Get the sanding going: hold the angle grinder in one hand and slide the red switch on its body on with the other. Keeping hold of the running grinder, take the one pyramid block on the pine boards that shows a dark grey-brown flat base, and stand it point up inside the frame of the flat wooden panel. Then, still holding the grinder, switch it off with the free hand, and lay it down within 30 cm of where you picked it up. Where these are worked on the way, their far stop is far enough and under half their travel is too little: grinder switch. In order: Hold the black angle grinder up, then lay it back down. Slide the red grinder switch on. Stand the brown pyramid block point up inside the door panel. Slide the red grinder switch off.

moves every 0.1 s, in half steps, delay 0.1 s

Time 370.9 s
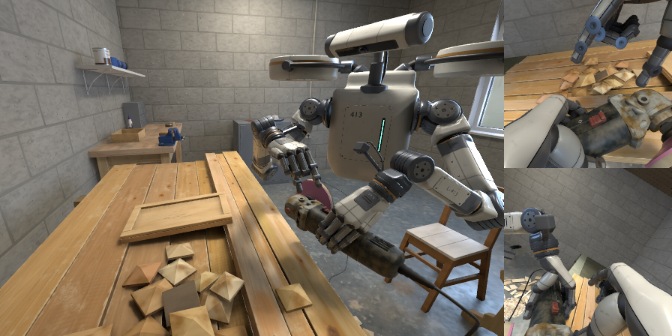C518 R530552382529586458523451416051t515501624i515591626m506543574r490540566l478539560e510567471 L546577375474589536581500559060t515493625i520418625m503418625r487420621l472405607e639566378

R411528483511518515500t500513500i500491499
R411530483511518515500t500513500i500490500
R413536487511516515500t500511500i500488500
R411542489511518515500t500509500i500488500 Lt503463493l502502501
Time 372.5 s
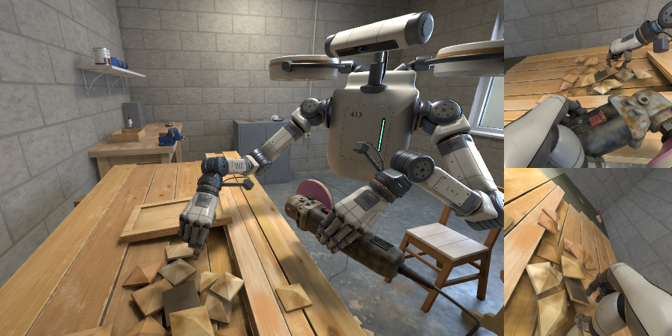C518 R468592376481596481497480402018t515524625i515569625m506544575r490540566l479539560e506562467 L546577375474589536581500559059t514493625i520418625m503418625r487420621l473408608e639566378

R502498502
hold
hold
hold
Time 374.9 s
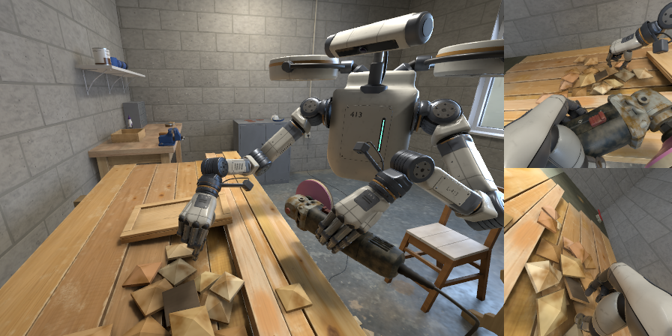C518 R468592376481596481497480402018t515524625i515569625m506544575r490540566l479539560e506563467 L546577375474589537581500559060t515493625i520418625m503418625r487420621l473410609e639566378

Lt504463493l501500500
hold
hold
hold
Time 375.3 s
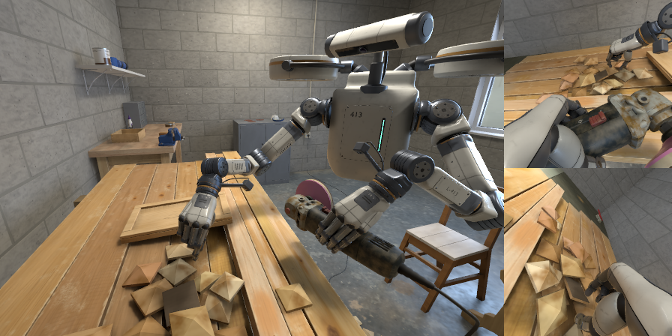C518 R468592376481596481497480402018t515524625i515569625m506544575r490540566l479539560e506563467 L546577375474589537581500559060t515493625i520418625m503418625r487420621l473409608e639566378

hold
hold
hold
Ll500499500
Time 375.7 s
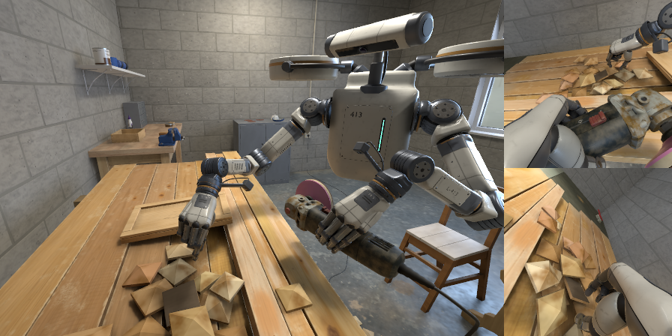C518 R468592376481596481497480402018t515524625i515569625m506544575r490540566l479539560e506563467 L546577375474589537581500559060t515493625i520418625m503418625r487420621l473409608e639566378

hold
hold
Ll500497499
hold
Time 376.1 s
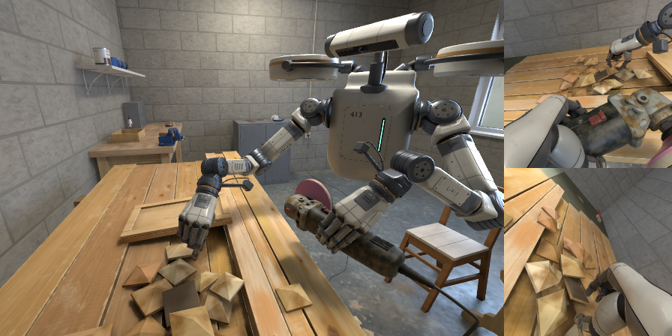C518 R468592376481596481497480402018t515524625i515569625m506544575r490540566l479539560e506563467 L546577375474589536581500559060t516493625i520418625m503419625r487420621l473407608e639566378

hold
Lr501504500l500498499
hold
hold
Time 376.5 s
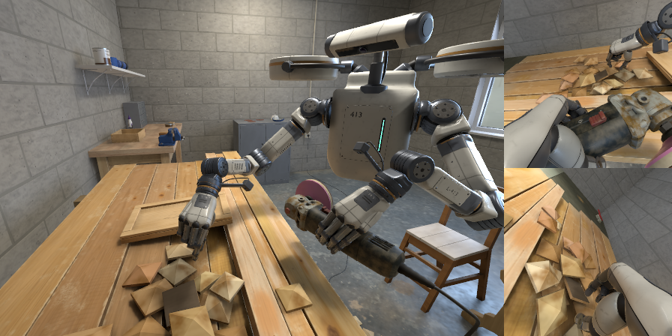C518 R468592376481596481497480402018t515524625i515569625m506544575r490540566l479539560e506563467 L546577375474589536581500559059t515493625i520418625m503418625r487420622l472403606e639566378

hold
hold
hold
hold
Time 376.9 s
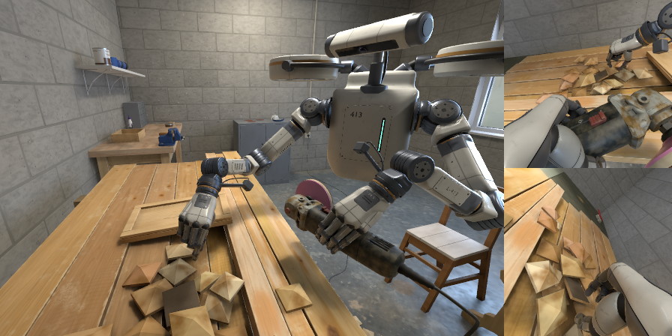C518 R468592376481596481497480402018t515524625i515569625m506544575r490540566l479539560e506563467 L546577375474589536581500559059t515493625i520418625m503418625r487420622l472403606e639566378

hold
hold
hold
hold
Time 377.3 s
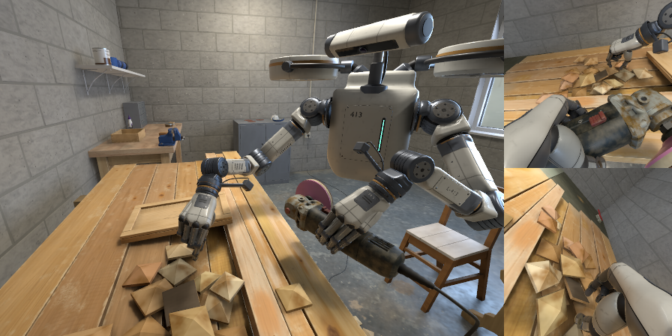C518 R468592376481596481497480402018t515524625i515569625m506544575r490540566l479539560e506563467 L546577375474589536581500559059t515493625i520418625m503418625r487420622l472403606e639566378

hold
hold
hold
hold
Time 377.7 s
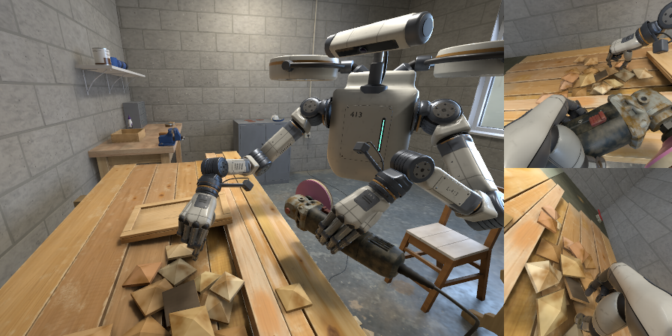C518 R468592376481596481497480402018t515524625i515569625m506544575r490540566l479539560e506563467 L546577375474589536581500559059t515493625i520418625m503418625r487420622l472403606e639566378

Lt503463493l501500500
hold
hold
hold
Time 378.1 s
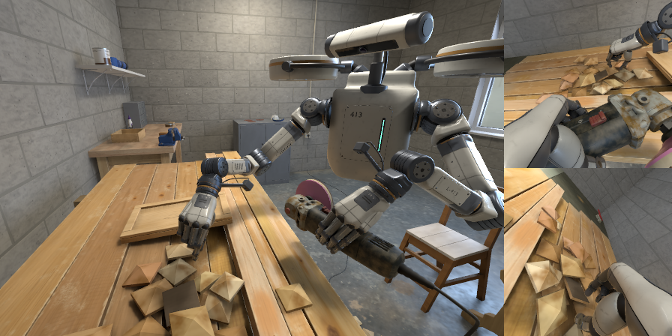C518 R468592376481596481497480402018t515524625i515569625m506544575r490540566l479539560e506563467 L546577375474589536581500559059t515493625i520418625m503418625r487419622l473403606e639566378

hold
hold
hold
hold
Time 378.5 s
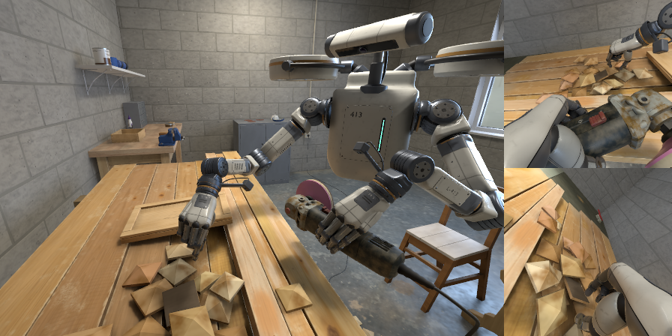C518 R468592376481596481497480402018t515524625i515569625m506544575r490540566l479539560e506563467 L546577375474589537581500559059t515493625i520418625m503418625r487419622l473403606e639566378

hold
hold
hold
hold
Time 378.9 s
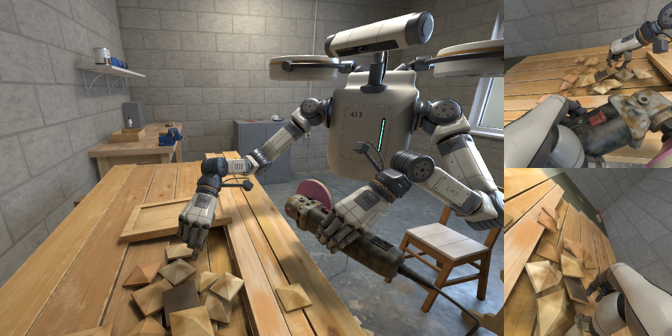C518 R468592376481596481497480402018t515524625i515569625m506544575r490540566l479539560e506563467 L546577375474589537581500559059t515493625i520418625m503418625r487419622l473403606e639566378

hold
hold
R496504496494500504500
R487512491488500509500
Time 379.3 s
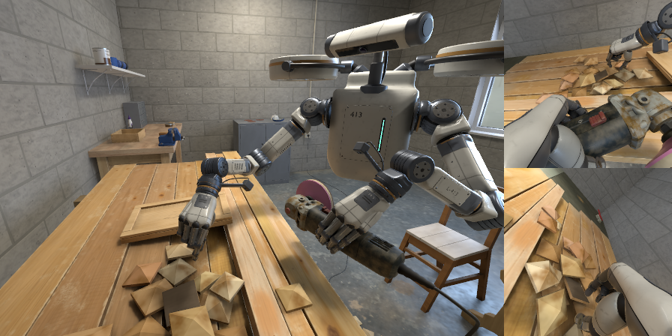C518 R468592375480596480497479402018t515524625i515569625m506544575r490540566l479539560e506563467 L546577375474589537581500559059t515493625i520418625m503418625r487419622l473403606e639566378

R479522483483502513500
R473528477477502517500
R470532474473502520500
R470534474473502520500e521516483
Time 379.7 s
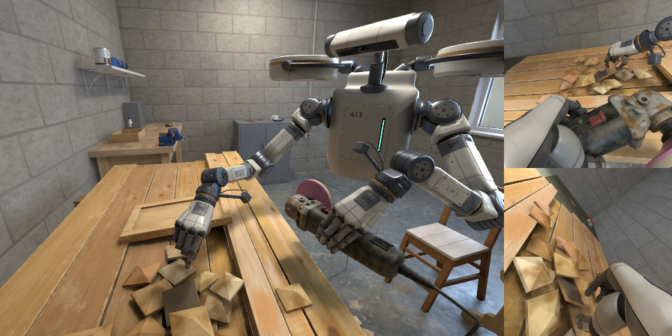C518 R462597370470589466499464407017t515524625i515569625m506544575r490540566l479539560e509566466 L546577375474589536581500559059t515493625i520418625m503418625r487419622l473403606e639566378

R479532479481502515500e517512479
R491526482487500511500
R501522486
R507520488
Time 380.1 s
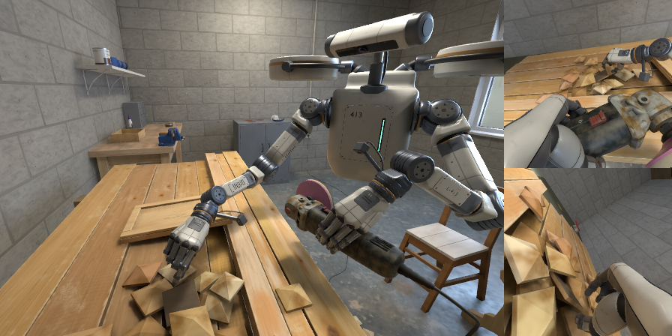C518 R458603365462581455502452412017t515524625i515569625m506544575r490540566l479539560e512568462 L546577375474589536581500559059t515493625i520418625m503418625r487419622l473403606e639566378

R509518487
R509518489t501506500i500496500
R508512492
R506508494t500506500i499495500 Lt505463493r500505499l499501500
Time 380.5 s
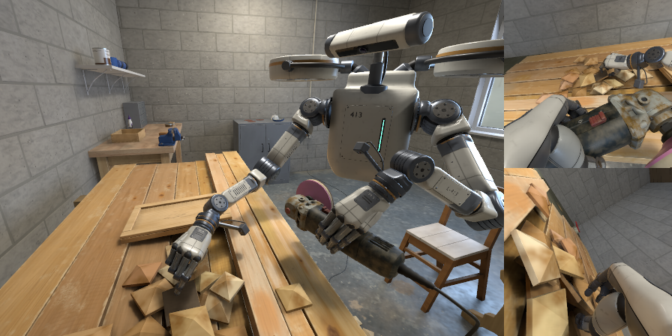C518 R460607362462581455502452412014t515527625i515568625m506544575r490540566l479539560e514568459 L546577375474589536581500559059t515493625i520418625m503418625r487419622l473403606e639566378

R504502496t500505500i500495500
R502500498t500505500i500495500 Ll499499500
R502498498t500505500i501495500 Lt503463493r501505499l500510503
Rt500502499i500497499
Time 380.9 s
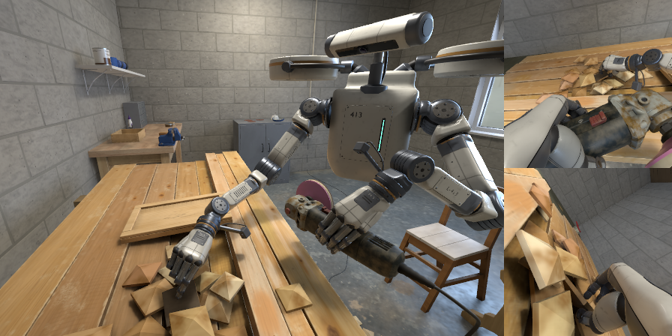C518 R460608361462581455502452412006t515532625i515563626m506544575r490540566l479539560e514568458 L546577375474589537581500559059t515493625i520418625m503418625r487420622l472403606e639566378

Rt500506498i501493498m500500498r500500499l500500499 Ll501508503
R502500500t501510496i502489496m500500497r500500497l501500497 Lm501510498l500501500
Rt501511496 Ll500498500
Rt501512497i502489497m500500497r500500497l501501497
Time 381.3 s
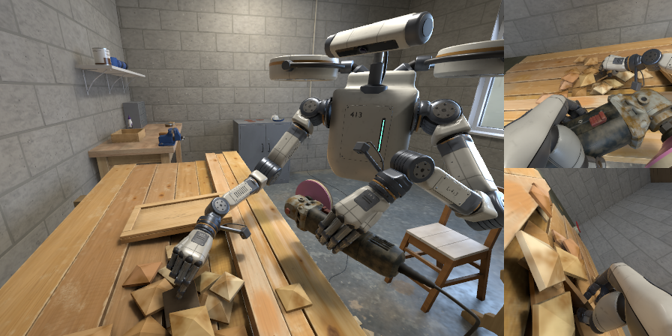C518 R460608361462581455502452412004t515533624i516561625m506544573r490540564l479539558e514568457 L546577375474589537581500559059t515493625i520418625m503419625r487420621l472411609e639566378

Rm500500497r500500497l501500497
Rm500500497
Rm500500497r500500497l500500498 Lt501463493l501499500
hold
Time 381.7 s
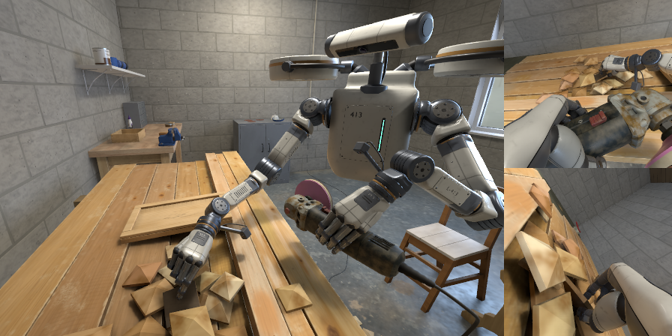C518 R461608361462581455502452412004t516534624i516562626m506544569r490540561l479539555e514568457 L546577375474589536581500559059t516493625i520419625m504419625r487420621l471408608e639566378

Rm500500497r500501497l500500498
R498496504
R498494506m500500497r500501498l500501498
R497488510
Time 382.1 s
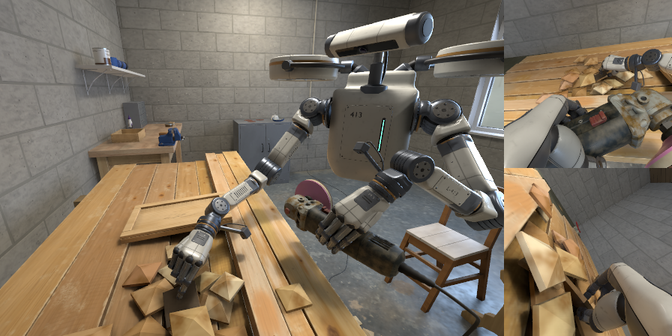C518 R460608361462581455502452412004t516535624i516562626m506545566r490541558l479539553e514568458 L546577375474589536581500559059t516493625i520419625m504419625r487420621l472407608e639566378

R495482514t500510497i501488496m500500497r500501499
R495474518502500500500
R497466522504500502500r499501499l500501499 Lt500463493m501509498l501499500
R502452528508498504500
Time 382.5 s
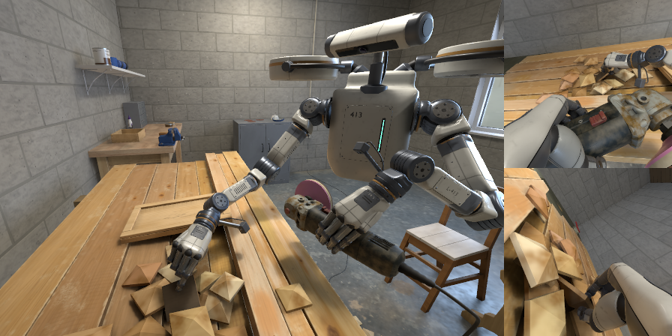C518 R459604364462581456502453412002t515535624i516560625m506545563r490542557l478541552e512568463 L546577375474589537581500559059t516493625i520419625m504419625r487420621l472406608e639566378

R508444534510496505500
R508440540514496507500 Lt503463493
R506442544518494507500 Ll500499500
R497450552523492509500
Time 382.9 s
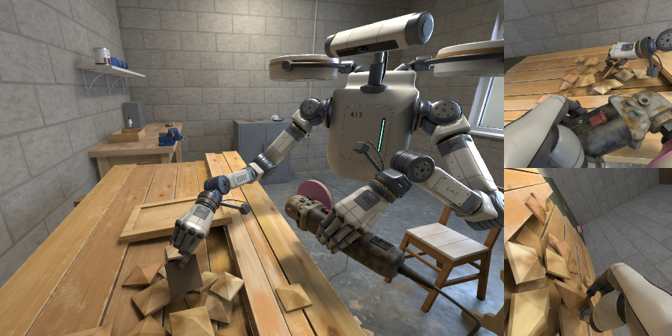C518 R461592373459583463507462408002t515535624i516559625m506545563r490542556l478541551e509566472 L546577375474589537581500559060t514493625i520418625m504418625r487419621l472405607e639566378

R489464557525492509500
R479474563529490510500 Ll500502501
R472482568531490512500
R468484570531490512500
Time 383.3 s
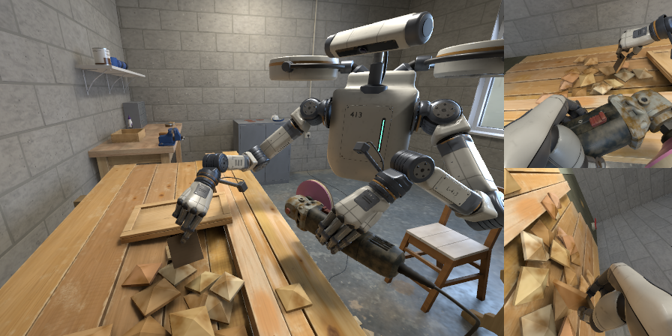C518 R457585386454586477516482403002t515535624i516559625m506545563r490542556l478541551e502558480 L546577375474589537581500559060t514493625i520418625m504418625r487419621l472404607e639566378

R470486570533488512500
R470486572533488514500
R468488572531490514500
R468490572533490512500t502510496i502491497r500501499
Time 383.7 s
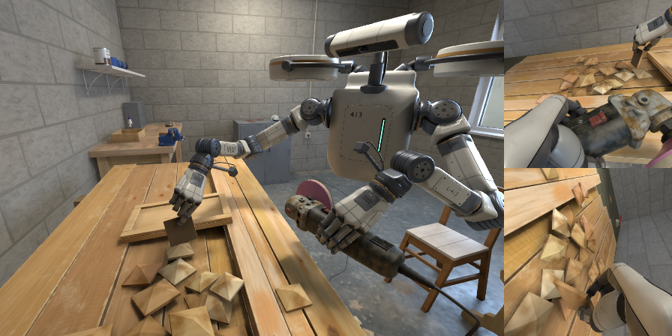C518 R449583402446584493524508403002t515535624i516559625m506545563r490542556l478541551e497550487 L546577375474589537581500559060t514493625i520418625m504418625r487419621l472404607e639566378

R470490572533490512500
R470488572533490512500
R470488574533490514500
R468488572533490514500
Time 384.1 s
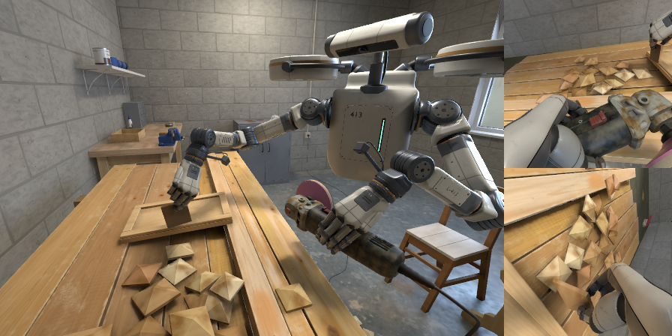C518 R442580418438578509530534411001t516536623i516560625m506545563r490543556l478541551e495542492 L546577375474589537581500559060t514493625i520418625m504418625r487419621l472404607e639566378

R470490572533490512500t501508498m500501500
R472494568529492512500
R474502566527492511500
R475510561523494511500t501510497
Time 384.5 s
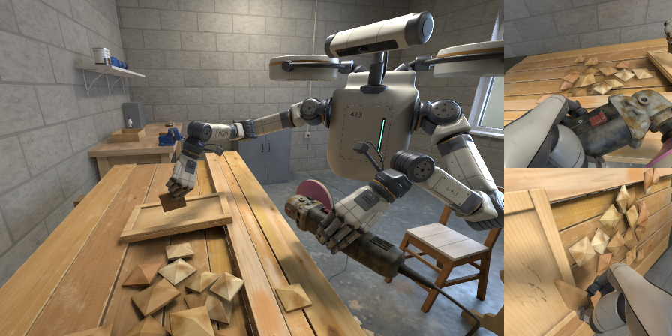C518 R435579434429567521531556424002t516536624i516560625m506545563r490543556l478541551e494535497 L546577375474589537581500559060t514493625i520418625m504418625r487419621l472404607e639566378

R481516555516496507500
R485520547512496505500
R486520539510496505500
R492516529508498504500
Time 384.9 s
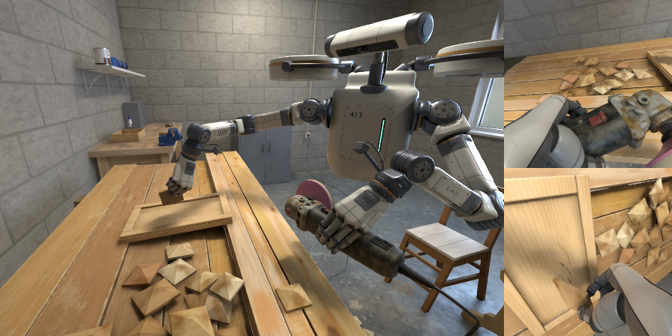C518 R430583445425561526531567432002t516536624i516560625m506545563r490543556l478541551e495531501 L546577375474589537581500559060t514493625i520418625m504418625r487419621l472404607e639566378

R495510518
R499504510e502504502
hold
hold
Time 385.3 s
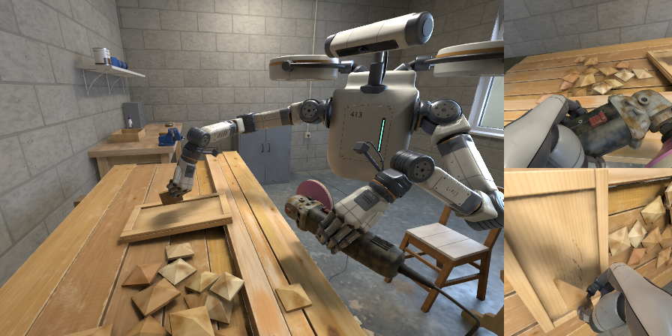C518 R429585449424559527531569434002t516536624i516560625m506545563r490543556l478541551e496531502 L546577375474589536581500559060t514493625i520418625m504418625r487419621l472404607e639566379

hold
hold
hold
hold
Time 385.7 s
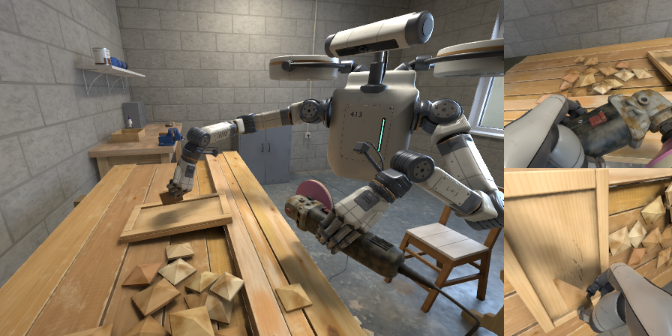C518 R429585449424559527531569434002t516536624i516560625m506545563r490543556l478541551e496531502 L546577375474589537581500559060t514493625i520418625m504418625r487419621l472404607e639566379

R502500500
hold
hold
hold
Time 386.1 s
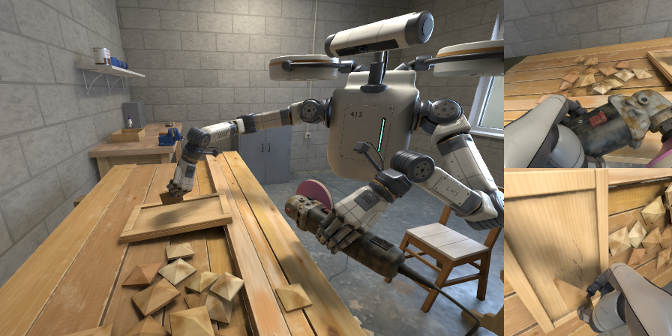C518 R429585449424559527531569434002t516536624i516560625m506545563r490543556l478541551e496531502 L546577375474589537581500559060t514493625i520418625m504418625r487419621l472404607e639566379

hold
hold
hold
hold
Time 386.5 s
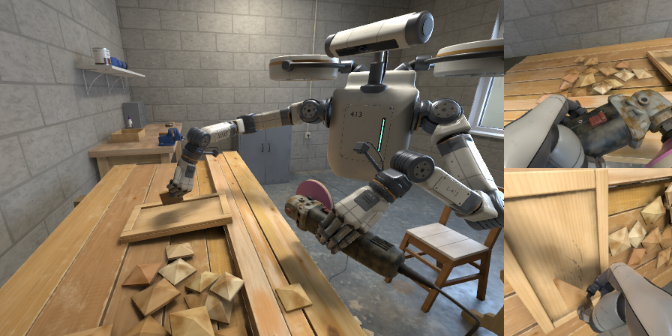C518 R429585449424559527531569434002t516536624i516560625m506545563r490543556l478541551e496531502 L546577375474589537581500559060t514493625i520418625m504418625r487419621l472404607e639566379

hold
hold
hold
hold
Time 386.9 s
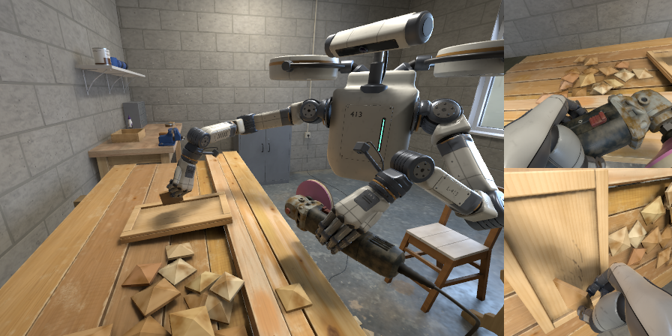C518 R429585449424559527531569434002t516536624i516560625m506545563r490543556l478541551e496531502 L546577375474589537581500559060t514493625i520418625m504418625r487419621l472404607e639566379

hold
hold
hold
hold
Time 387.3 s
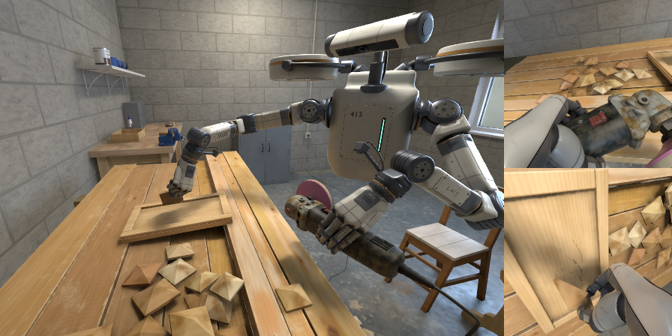C518 R429585449424559527531569434002t516536624i516560625m506545563r490543556l478541551e496531502 L546577375474589537581500559060t514493625i520418625m504418625r487419621l472404607e639566379

hold
hold
hold
hold
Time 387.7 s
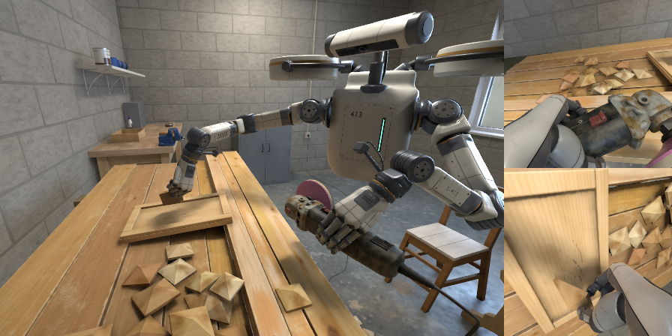C518 R429585449424559527531569434002t516536624i516560625m506545563r490543556l478541551e496531502 L546577375474589537581500559060t514493625i520418625m504418625r487419621l472404607e639566379

hold
hold
hold
hold
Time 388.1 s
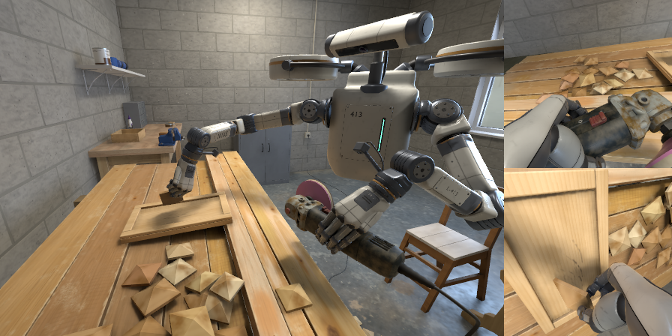C518 R429585449424559527531569434002t516536624i516560625m506545563r490543556l478541551e496531502 L546577375474589537581500559060t514493625i520418625m504418625r487419621l472404607e639566379

hold
hold
hold
hold
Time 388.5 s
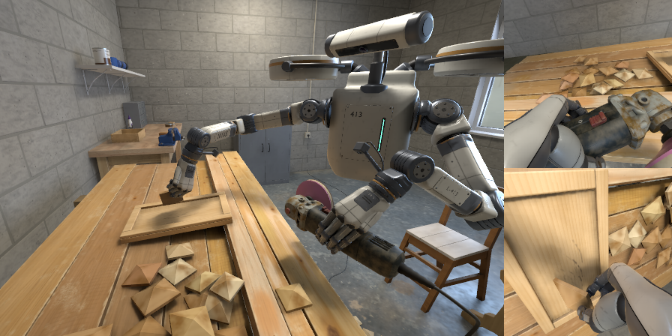C518 R429585449424559527531569434002t516536624i516560625m506545563r490543556l478541551e496531502 L546577375474589537581500559060t514493625i520418625m504418625r487419621l472404607e639566379

hold
hold
hold
hold
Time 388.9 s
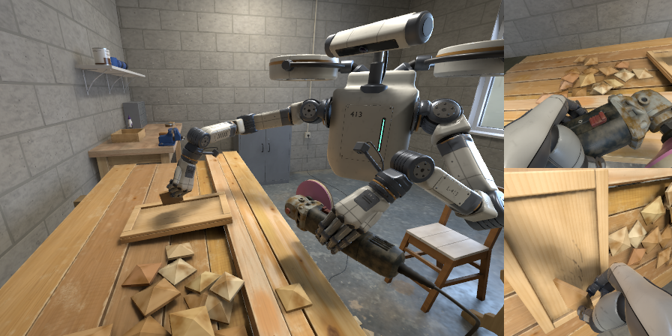C518 R429585449424559527531569434002t516536624i516560625m506545563r490543556l478541551e496531502 L546577375474589537581500559060t514493625i520418625m504418625r487419621l472404607e639566379

hold
hold
hold
hold
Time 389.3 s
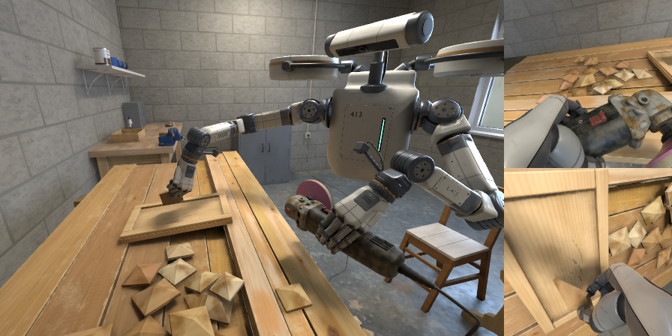C518 R429585449424559527531569434002t516536624i516560625m506545563r490543556l478541551e496531502 L546577375474589537581500559060t514493625i520418625m504418625r487419621l472404607e639566379

hold
hold
hold
hold
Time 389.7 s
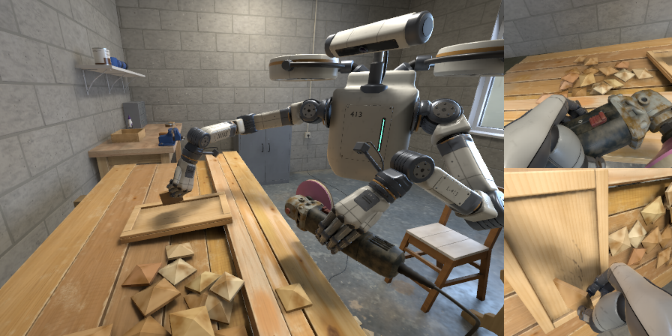C518 R429585449424559527531569434002t516536624i516560625m506545563r490543556l478541551e496531502 L546577375474589537581500559060t514493625i520418625m504418625r487419621l472404607e639566379

hold
hold
hold
hold
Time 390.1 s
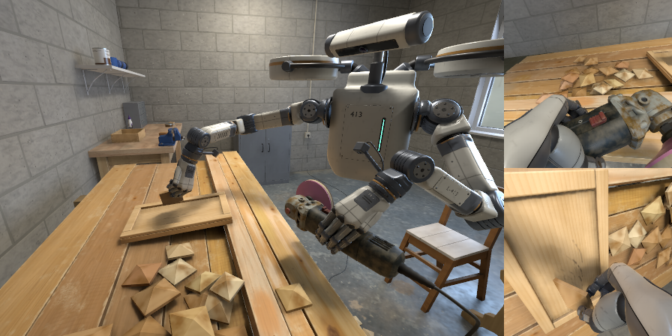C518 R429585449424559527531569434002t516536624i516560625m506545563r490543556l478541551e496531502 L546577375474589537581500559060t514493625i520418625m504418625r487419621l472404607e639566379

hold
R504504502500500502500
R508510502
R510516499502502504500
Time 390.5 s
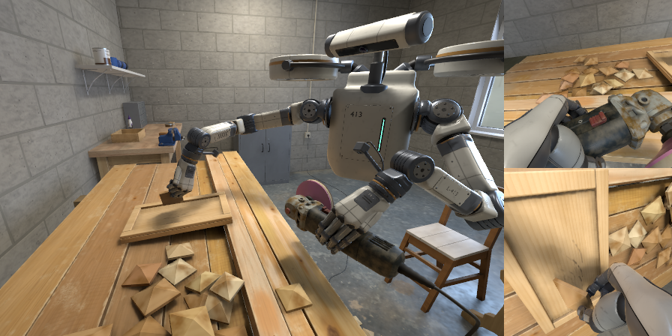C518 R429586449424559527530569434002t516536624i516560625m506545563r490543556l478541551e496531502 L546577375474589537581500559060t514493625i520418625m504418625r487419621l472404607e639566379

R512520499502502506500
R512522499500502504500
R510520499502502504500t501507498i501492498
R510516497504502502500t500502499i500497499
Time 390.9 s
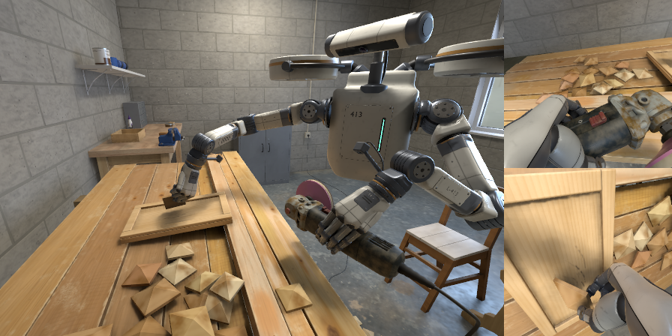C518 R432590449422556529527571435002t516536624i516560625m506545563r490543556l478541551e496533502 L546577375474589536581500559060t514493625i520418625m504418625r487419621l472404607e639566379

R506510494504500500500t500499500i500501500
R504508492504500500500t500497500i500503500
R504506492506500500500t500495500i500505500
R504506494506500500500t499483500i499516500m500498503r500499504l500499504
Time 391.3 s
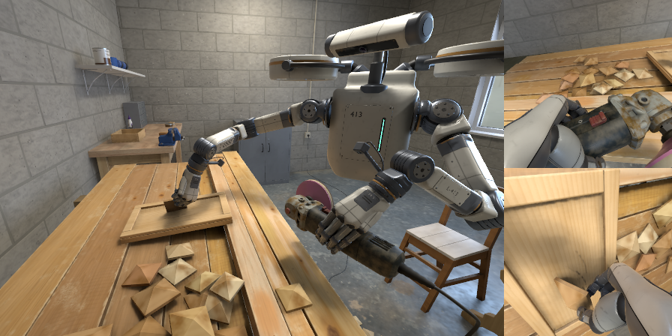C518 R433593447422555531526573437005t516534624i516562625m506545563r490543556l478541551e496537500 L546577375474589536581500559060t514493625i520418625m504418625r487419621l472404607e639566379

R504508494506498500500i499514500m500499504l500499503
R504510496506498498500m500498507r500498507l501498506
R502508498506500498500m500499507r500499503l501500503
R502506500504500500500m500500506r500500502l500500503
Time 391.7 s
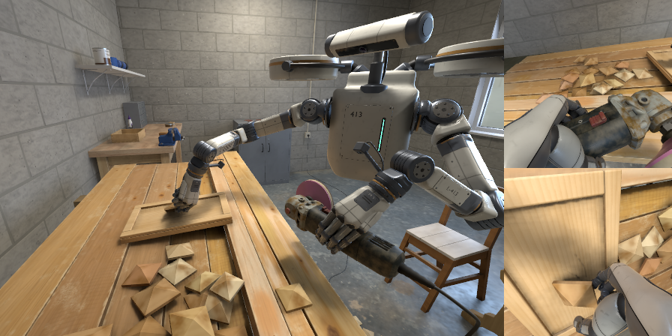C518 R433595446423554533528576441027t515518624i515577625m506543569r490541561l478540556e496540497 L546577375474589536581500559060t514493625i520418625m504418625r487419621l472404607e639566379

R502506500502500500500m500501504r500500502l500500502
R502508500502500500500
R502508500r500500502
R502506500r500500502l501500501
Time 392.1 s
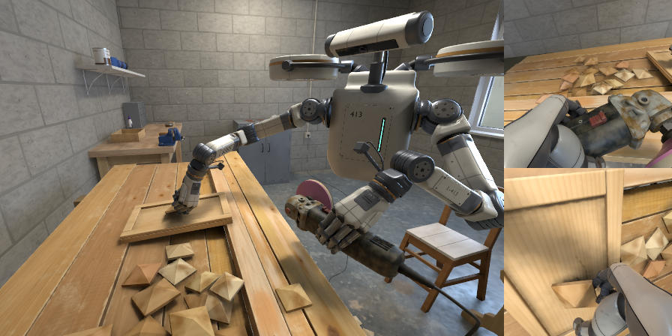C518 R433596445423553534528577443029t515517624i515577625m506544574r490541564l478540558e496542496 L546577375474589537581500559060t514493625i520418625m504418625r487419621l472404607e639566379

R502506500
R504506496
R506504492r500500501l500499501
R505502488
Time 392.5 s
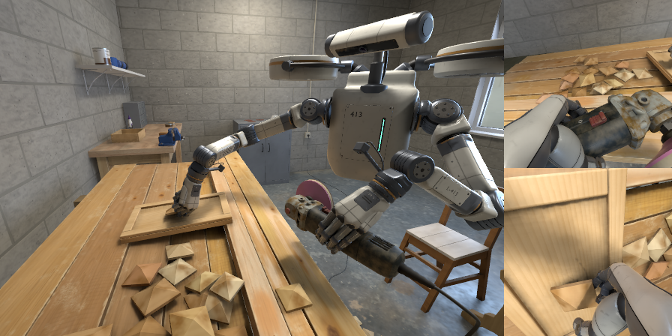C518 R434598444423553534528577443029t515517624i515577625m506544574r490541565l479540559e497543495 L546577375474589537581500559060t514493625i520418625m504418625r487419621l472404607e639566379

R507498486
R507498488
R505500490
hold
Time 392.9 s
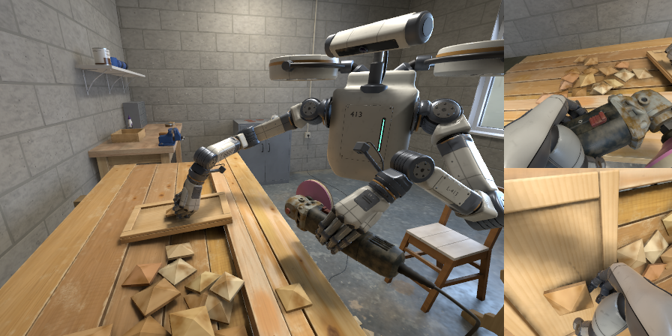C518 R435598441423553534528577443029t515517624i515577625m506544574r490541566l478539560e497545493 L546577375474589536581500559060t514493625i520418625m504418625r487419621l472404607e639566379

hold
Ri500499500
hold
hold
